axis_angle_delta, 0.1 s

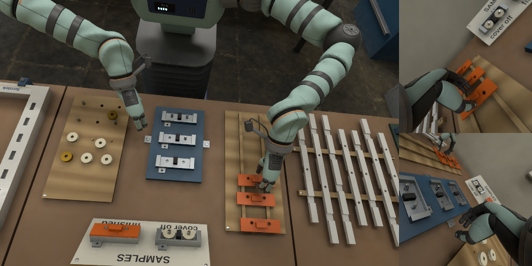R 498 -71 64, 4 2 -100, 92 39 4, 15, tips 13 25 104, 20 53 105, 6 53 105. L 634 281 49, 0 -1 -100, -100 -3 0, 26, tips 12 -20 104, 20 -58 105, 5 -59 106. Camera 816 52 677, -44 8 -90, -5 99 11

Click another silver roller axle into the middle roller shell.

right position: -0.3 -5.3 -0.3; rotation: -0.50 0.86 0.01 1.2; gripper: 1.6; thumb: 0.0 0.0 0.0; index: 0.0 0.0 0.0; middle: 0.0 0.0 0.0
left position: 0.0 0.0 0.0; gripper: 2.6; thumb: 0.0 0.0 0.0; index: 0.0 0.0 0.0; middle: 0.0 0.0 0.0
